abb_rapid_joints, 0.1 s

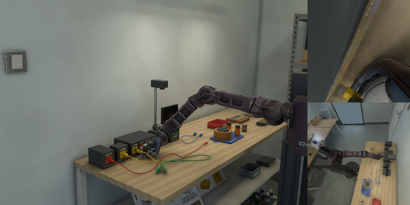R joints 28 105 -105 64 -118 -39 60, 217 -744 39, 90 -43 -5, -3 4 -100, 8, tips 12 27 104, 19 48 105, 4 48 105, -9 35 47, -18 35 43. Torso joints 571. Base. Camera 1422 39 574, -84 -50 -20, -51 86 1
MoveAbsJ [28.3,104.9,-105.1,63.7,-118.2,-38.6,60.1], vmax, fine, tool0;
g_MoveTo 8.1;
Set_thumb [12.0,27.2,104.0];
Set_index [19.3,48.0,104.9];
Set_middle [4.3,48.0,104.8];
Set_ring [-8.8,35.1,47.1];
Set_little [-18.4,35.0,43.0];
Set_torso [571.1];
Set_base [0.0,0.0,0.0];

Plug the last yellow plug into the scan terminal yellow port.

MoveAbsJ [28.3,104.3,-105.9,62.7,-117.8,-39.3,60.1], vmax, fine, tool0;
g_MoveTo 0.0;
Set_thumb [13.3,41.5,99.1];
Set_index [18.2,40.7,102.1];
Set_middle [4.9,42.4,101.8];
Set_ring [-9.0,35.3,46.8];
Set_little [-17.8,34.2,43.7];
Set_base [0.0,-0.1,0.0];
